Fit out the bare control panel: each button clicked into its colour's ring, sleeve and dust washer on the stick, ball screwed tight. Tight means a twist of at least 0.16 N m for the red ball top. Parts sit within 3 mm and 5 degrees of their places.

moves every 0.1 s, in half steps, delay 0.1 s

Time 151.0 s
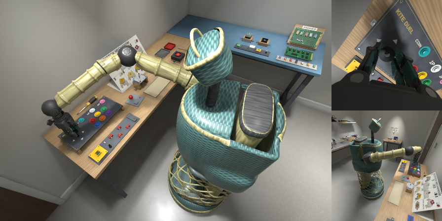C552 R346717384500600500504500600037e438638459

hold
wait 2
R502504500
R502506500
R502508500
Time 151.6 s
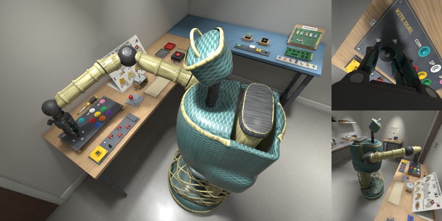C552 R346717384500600500504500600037e439638459

R502510500
R500512498e502498498
R500510498
R500510498
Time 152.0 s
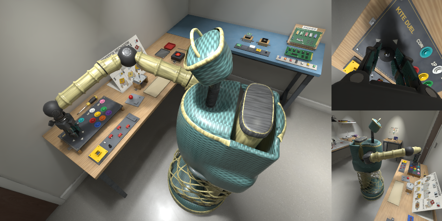C552 R346720384500600500504500600037e438639459

R502512500
R500512502
R500510500
R500510500
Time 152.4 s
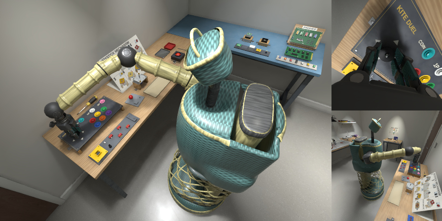C552 R346722384500600500504500600037e438640459

R500510500
R500512500
R502512500
R502512500
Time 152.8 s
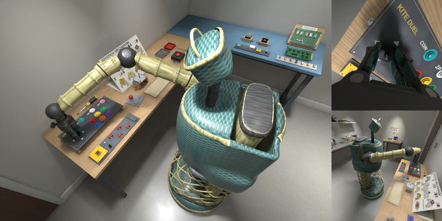C552 R346724384500600500504500600037e438641459

R500510500
R500510500
R500508498
hold
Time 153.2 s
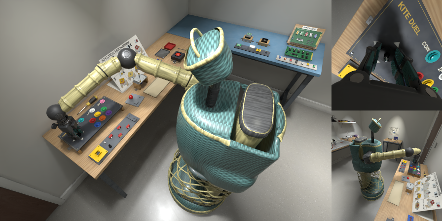C552 R346727384500600500504500600037e437642459

hold
R500500500
hold
R500500500500500500511
hold
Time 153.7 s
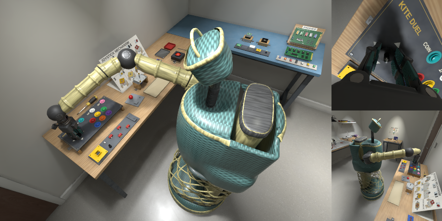C552 R346727384500600500504500600037e437642459

hold
hold
R502498500
R502492500
R500476500
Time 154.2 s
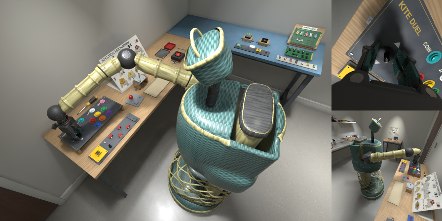C552 R346727384500600500504500600048e437642459

R500452500
R512442515500502500497
R536450546500504500500
R559466575500504500500e548452584
